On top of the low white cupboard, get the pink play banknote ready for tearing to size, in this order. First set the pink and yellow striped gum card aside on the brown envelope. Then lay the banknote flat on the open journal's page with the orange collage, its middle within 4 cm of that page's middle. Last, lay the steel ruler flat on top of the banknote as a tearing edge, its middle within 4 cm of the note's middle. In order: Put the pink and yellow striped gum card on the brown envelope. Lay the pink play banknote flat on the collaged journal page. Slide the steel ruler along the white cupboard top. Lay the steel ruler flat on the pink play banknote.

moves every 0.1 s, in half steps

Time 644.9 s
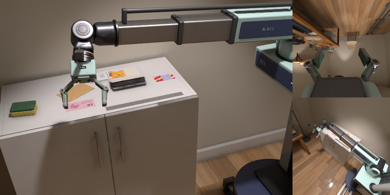C532 R452634456507564423599505513096e472599506

hold
B500503500
B500512500
B500525500
B500538500
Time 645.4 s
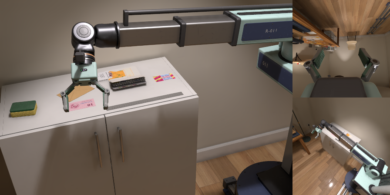C532 R454633449507564423599505513096e473599502

B500548500
B500556500
B500562500
B500566500
B500567500
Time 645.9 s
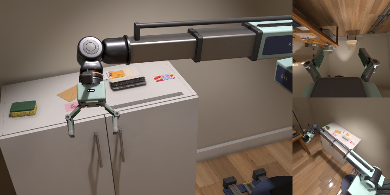C532 R463634419507564423599505513096e482599473

B500565500
B500560500
B500553500
B500544500
B500534500
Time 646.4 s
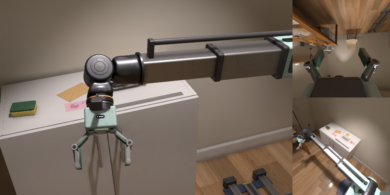C532 R472634392507564424599505513096e491599444

B500522500
B500510500
hold
hold
hold
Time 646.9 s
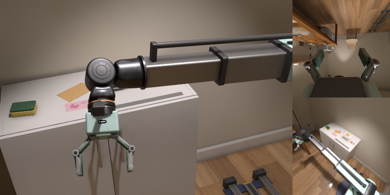C532 R473634388507564423599505513096e493599439

hold
hold
R503502518501500502470
R504506538504500505500
R509510570505500509500
R512514596508500512500
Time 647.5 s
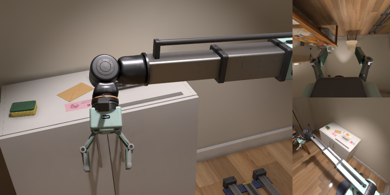C532 R474635396504566425599508513069e495600444

R516518616509500516500
R517518628509502518500
R517520630509502518500
R516520633511502518500
R515520631511500518500
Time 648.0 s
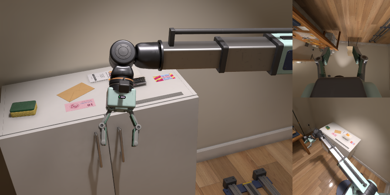C532 R478639424494571430597521513066e505601466

R516520633511500518500
R517520630511500518500
R516520633511500518500
R515520631511502518500
R515520631511502516500
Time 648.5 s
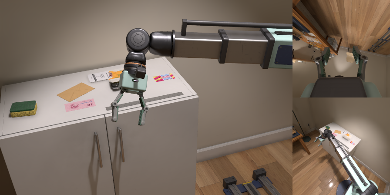C532 R482643454484575435593533515066e515603488

R517520630510504514500
R518518632512504513500
R518518632512504513500
R516518633512504513500
R515520631512504513500
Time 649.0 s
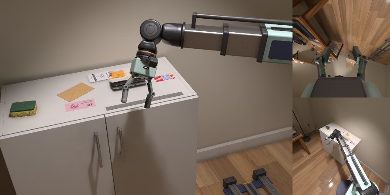C532 R486648483474578442590541515066e525605510

R515520631512504513500
R517520630512504513500
R518520632511504511500
R516520633511504511500
R516520633512504513500
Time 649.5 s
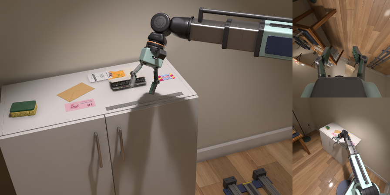C532 R490651510466579449586548516066e533608531

R516518633514504513500
R518518632513506511500
R517518630513506511500
R516520633513506511500
R516520633513504511500
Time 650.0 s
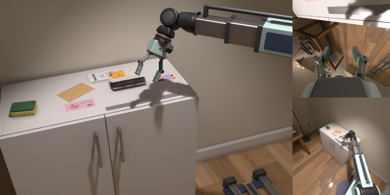C532 R494656542456580459582555518066e541611551

R516520633513504511500
R518520632513504511500
R518518632513506511500
R518518632513506511500
R515518631513506511500
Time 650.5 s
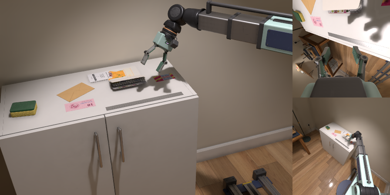C532 R499660572448579468578559521066e547615572

R515522620513504511500
R513524606511504511500
R510528582509504510500
R507532564508504506500
R507538548505504503500
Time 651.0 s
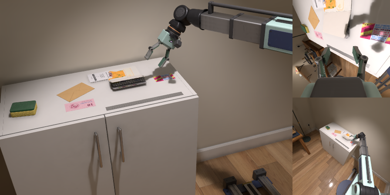C532 R501666592441577476574563523066e553621588

R505544540504504501500
R505548534503504503500
R504550530505504503500
R503548526503504503500
R502542522
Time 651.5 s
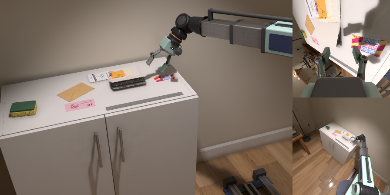C532 R502677599439577479573564523066e554630593

R502528516502502501500
hold
R501502502
hold
hold
R499502498
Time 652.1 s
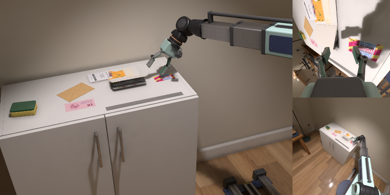C532 R502679601439577481573564523066e555633594

R498506499
R497508497
R495510497
R496510495
R497512497
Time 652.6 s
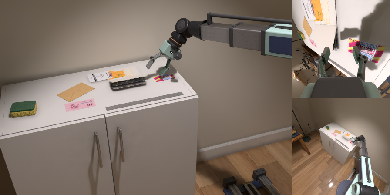C532 R502681600439577481573564523066e554634594

R497512497
R495512497
R495510497
R497512497
R499512498
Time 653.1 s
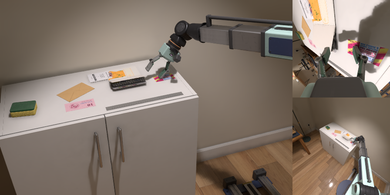C532 R501684599439577481573564523066e553637593

R500514500
R500500500
hold
hold
R500498500
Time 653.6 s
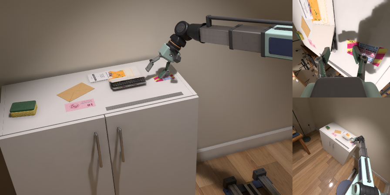C532 R501684599439577481573564523066e553637593

hold
hold
hold
R500504500
R501506502
R512506505
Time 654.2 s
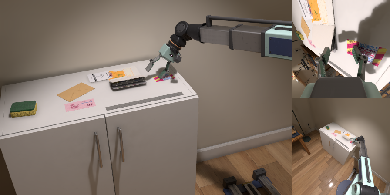C532 R501684599439577481573564523066e554637593

R525506510
R545504514
R562502520
R571500524
R571500524
